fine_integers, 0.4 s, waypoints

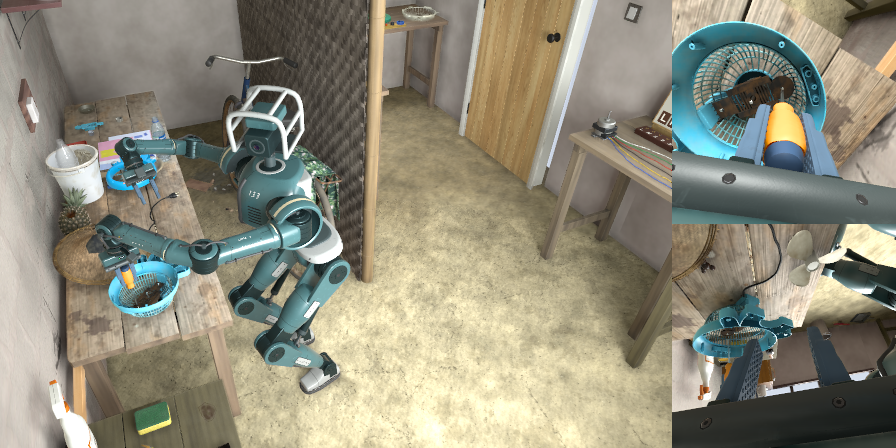R 399 -296 248, -10 65 -76, -99 -11 3, 46. L 571 37 194, -1 4 -100, 99 12 0, 28. Base. Camera 596 1409 1349, -40 -68 -62, -86 51 -1
39883,-29645,24754,-19164,17410,7486,4558,57094,3660,19404,-20655,-23266,-393,2843,0,0,0

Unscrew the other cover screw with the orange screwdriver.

39877,-29646,24725,-19157,17409,7491,4559,57700,3492,19437,-28725,-12456,-610,0,-7,8,0
